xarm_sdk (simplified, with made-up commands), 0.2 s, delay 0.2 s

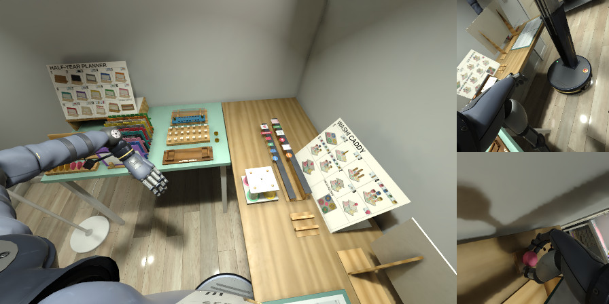R 105 -629 43, -12 14 -98, -53 -85 -5, 38, tips 15 21 124, 24 74 125, 6 74 125, -10 40 66, -21 39 59. L 408 408 170, 0 0 -100, 38 92 0, 96, tips 15 34 108, 21 -127 110, 4 -128 111, -12 -128 107, -30 -123 86. Base. Head 12 50. Camera 125 16 798, 63 13 -77, 21 -98 0
right.set_servo_cartesian([104.6, -629.2, 43.0, -176.9, 10.1, -31.6])
right.set_gripper_position(336)
right.move_thumb(15.4, 20.8, 124.4)
right.move_index(23.9, 73.7, 125.4)
right.move_middle(5.8, 73.8, 125.4)
right.move_ring(-10.0, 40.1, 65.6)
right.move_little(-21.3, 38.9, 59.4)
left.set_servo_cartesian([408.3, 407.9, 169.8, 179.9, 0.1, 157.6])
left.set_gripper_position(850)
left.move_thumb(15.1, 33.9, 108.5)
left.move_index(21.2, -126.6, 109.5)
left.move_middle(3.9, -128.0, 110.9)
left.move_ring(-12.3, -127.8, 106.8)
left.move_little(-29.9, -122.6, 86.5)
base.move(0.0, 0.0, 0.0)
head.move(11.9, 50.0)

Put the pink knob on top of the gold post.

right.set_servo_cartesian([104.5, -629.1, 44.0, -177.0, 10.1, -31.6])
right.set_gripper_position(279)
right.move_thumb(15.3, 24.2, 124.4)
right.move_index(23.9, 69.2, 125.4)
right.move_middle(6.8, 69.3, 125.4)
right.move_ring(-9.9, 40.1, 66.7)
right.move_little(-20.4, 38.9, 59.4)
left.set_servo_cartesian([408.3, 408.1, 169.9, 179.9, 0.1, 157.6])
left.move_thumb(15.1, 34.1, 109.3)
left.move_index(21.3, -127.3, 109.8)
left.move_middle(4.0, -128.1, 111.1)
left.move_ring(-12.2, -128.6, 107.2)
left.move_little(-29.4, -122.6, 86.5)
